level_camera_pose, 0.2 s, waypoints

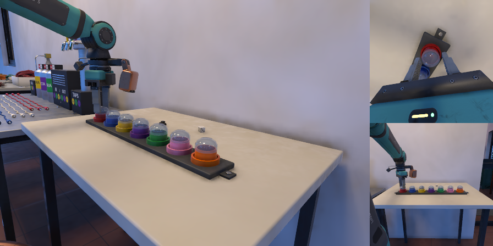R -273 134 742, 0 100 0, 10 0 99, 53. Camera 191, 1 23 97, 100 -4 0
R432534436500600500510500599053

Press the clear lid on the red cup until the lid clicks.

R432531435500600500510500599059
